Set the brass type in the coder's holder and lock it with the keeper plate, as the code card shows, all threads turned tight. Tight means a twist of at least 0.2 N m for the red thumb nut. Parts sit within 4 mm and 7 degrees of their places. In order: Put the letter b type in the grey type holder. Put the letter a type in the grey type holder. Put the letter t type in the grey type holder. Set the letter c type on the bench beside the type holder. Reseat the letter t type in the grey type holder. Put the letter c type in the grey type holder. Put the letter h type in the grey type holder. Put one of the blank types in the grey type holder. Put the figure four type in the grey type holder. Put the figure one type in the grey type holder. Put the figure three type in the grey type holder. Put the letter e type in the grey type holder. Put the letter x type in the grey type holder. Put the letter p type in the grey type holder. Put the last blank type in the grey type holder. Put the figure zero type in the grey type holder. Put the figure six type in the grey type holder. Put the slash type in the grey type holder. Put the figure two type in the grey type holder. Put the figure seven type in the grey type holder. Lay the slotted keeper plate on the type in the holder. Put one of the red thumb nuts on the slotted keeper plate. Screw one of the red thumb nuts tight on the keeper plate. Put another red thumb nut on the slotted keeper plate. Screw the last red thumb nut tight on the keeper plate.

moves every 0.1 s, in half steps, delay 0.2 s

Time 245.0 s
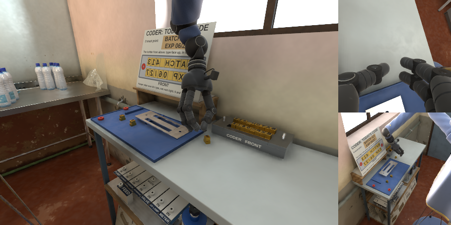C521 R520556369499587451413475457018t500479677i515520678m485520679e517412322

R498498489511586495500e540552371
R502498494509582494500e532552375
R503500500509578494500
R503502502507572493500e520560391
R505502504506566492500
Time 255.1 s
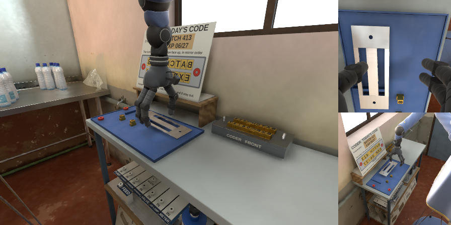C521 R487556391495600504430499429101t500438677i515561678m485560678e525420295

R513516571
R513518544
R505522521
R500514507
R498504503
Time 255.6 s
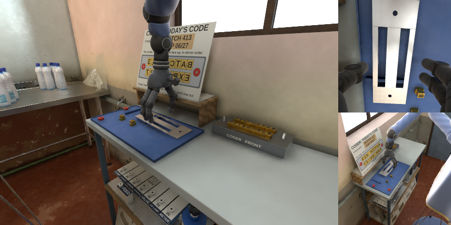C521 R488561408495600503431499428101t500438677i515561678m485560678e523423313

hold
hold
R487490488t500506500i500497500m500496500
R479484478502504501500t500507500i500490500m500495500
R491486489502520504500t500506500
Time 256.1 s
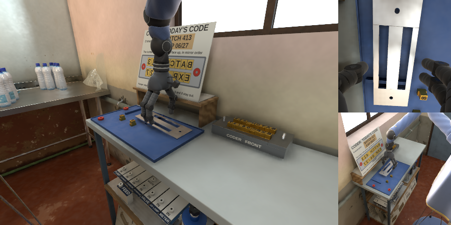C521 R488563409495600504431499428101t500438677i515561678m485560678e523425315

R511492505501540506500t500502500i500496500m500495500e509514481
R517498515503558507500i500497500m500495500e510524483
R517498515504568508500m500495500e515530469
R515498511507576507500t500502500e518534459
R511498508510580507500t500499500i500500499m500500499e515538462
